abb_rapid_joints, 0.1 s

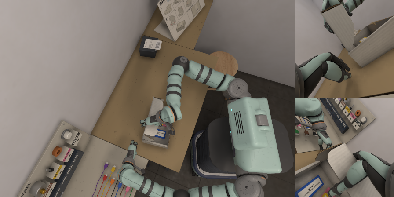R joints 107 51 -63 112 103 -115 118, 548 -55 988, 4 0 -100, 100 1 4, 81, tips 13 -11 103, 18 88 104, 3 86 105. L joints 77 28 -26 54 130 -94 -35, 643 37 862, -6 -41 -91, -3 91 -41, 3, tips 12 -32 104, 18 -47 106, 3 -47 105. Torso joints 136. Base. Camera 483 184 1977, 8 -37 -93, -100 -4 -8
T_ROB_R: MoveAbsJ [106.9,51.3,-62.6,111.5,102.9,-114.9,118.5], vmax, fine, tool0;
T_ROB_R: g_MoveTo 80.6;
T_ROB_R: Set_thumb [12.9,-11.0,102.8];
T_ROB_R: Set_index [17.8,88.1,104.4];
T_ROB_R: Set_middle [3.0,85.7,105.4];
T_ROB_L: MoveAbsJ [77.2,28.3,-26.3,53.5,130.5,-93.6,-35.2], vmax, fine, tool0;
T_ROB_L: g_MoveTo 2.8;
T_ROB_L: Set_thumb [12.4,-31.8,104.4];
T_ROB_L: Set_index [17.8,-47.1,105.6];
T_ROB_L: Set_middle [3.4,-47.2,105.3];
Set_torso [136.0];
Set_base [0.0,0.0,0.0];

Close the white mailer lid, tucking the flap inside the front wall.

T_ROB_R: MoveAbsJ [108.4,51.5,-62.7,111.7,104.7,-115.5,119.2], vmax, fine, tool0;
T_ROB_R: Set_thumb [12.9,-16.4,100.0];
T_ROB_R: Set_index [17.8,96.1,100.4];
T_ROB_R: Set_middle [3.0,89.4,106.0];
T_ROB_L: MoveAbsJ [77.2,28.3,-26.3,53.6,130.5,-93.5,-35.2], vmax, fine, tool0;
T_ROB_L: g_MoveTo 3.1;
T_ROB_L: Set_thumb [12.2,-32.1,104.4];
T_ROB_L: Set_index [17.9,-47.2,105.5];
T_ROB_L: Set_middle [3.3,-47.8,105.3];
Set_base [0.0,-0.1,0.0];
